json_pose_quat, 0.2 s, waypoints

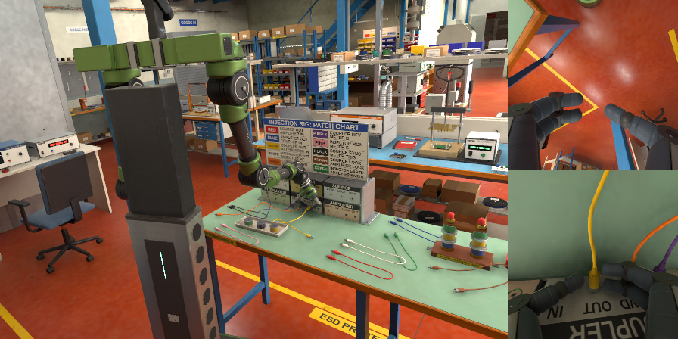R 534 -398 31, 22 6 -97, 21 97 11, 21, tips 0 -20 128, 12 19 130, -12 19 130. L 372 319 110, 25 12 -96, -43 90 1, 26, tips 0 22 129, 12 -21 131, -12 -21 131. Base. Camera -1084 -720 838, 89 33 -33, 32 -94 -9
{"right": {"position": [0.534, -0.398, 0.031], "rotation": [0.108, 0.113, 0.987, 0.042], "gripper": 0.021, "thumb": [0.000, -0.020, 0.128], "index": [0.012, 0.019, 0.130], "middle": [-0.012, 0.019, 0.130]}, "left": {"position": [0.372, 0.319, 0.110], "rotation": [0.135, -0.216, 0.967, 0.033], "gripper": 0.026, "thumb": [0.000, 0.022, 0.129], "index": [0.012, -0.021, 0.131], "middle": [-0.012, -0.021, 0.131]}, "base": [0.000, 0.000, 0.000]}

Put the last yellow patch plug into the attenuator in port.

{"right": {"position": [0.534, -0.398, 0.034], "rotation": [0.114, 0.114, 0.986, 0.041], "gripper": 0.028, "thumb": [0.000, -0.023, 0.129], "index": [0.012, 0.022, 0.130], "middle": [-0.012, 0.023, 0.130]}, "left": {"position": [0.372, 0.317, 0.110], "rotation": [0.135, -0.219, 0.966, 0.032], "gripper": 0.027}, "base": [0.000, 0.000, 0.001]}
